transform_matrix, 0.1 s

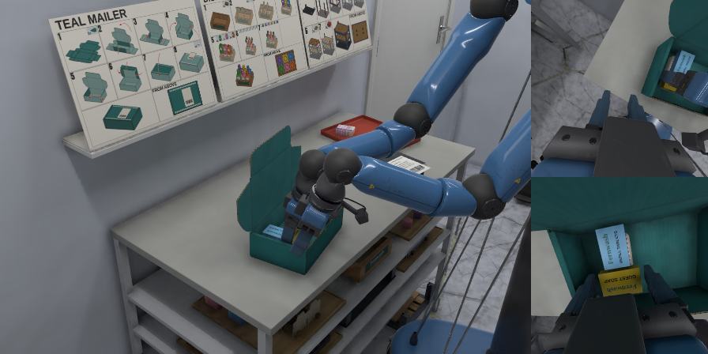R 621 -12 56, 16 -13 -98, -59 -81 1, 84. L 640 165 155, 32 -16 -94, -45 -89 0, 34. Base. Camera 833 1093 840, -11 -87 -48, -99 12 0
right matrix: 0.789 -0.592 0.164 0.621 -0.578 -0.806 -0.128 -0.012 0.208 0.006 -0.978 0.056; gripper: 0.084
left matrix: 0.834 -0.453 0.315 0.640 -0.425 -0.892 -0.157 0.165 0.352 -0.003 -0.936 0.155; gripper: 0.034
base: 0.000 0.000 0.000

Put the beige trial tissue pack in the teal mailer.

right matrix: 0.789 -0.592 0.164 0.617 -0.578 -0.806 -0.127 -0.014 0.208 0.006 -0.978 0.100
left matrix: 0.834 -0.453 0.316 0.640 -0.425 -0.892 -0.156 0.165 0.352 -0.004 -0.936 0.155
